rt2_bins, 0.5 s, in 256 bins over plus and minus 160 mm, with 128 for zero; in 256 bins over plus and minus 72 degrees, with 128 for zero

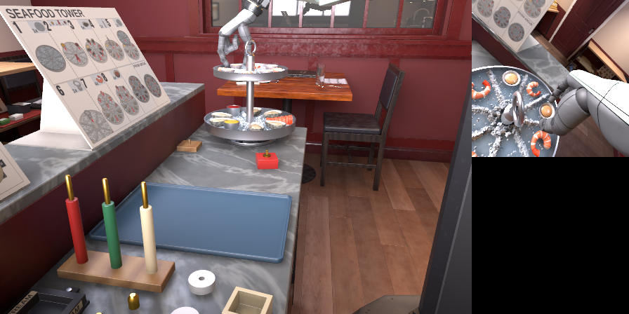R 309 -690 250, -8 4 -100, 83 -55 -9, 29, tips 20 23 149, 20 88 150, 8 54 76, -13 51 67. Base. Camera 959 430 404, -47 -81 -36, -86 50 0

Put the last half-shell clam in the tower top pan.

0 128 128 132 128 128 128 189 128 128 128 128 128 128 128 128 136 128 127 135 128 128 128
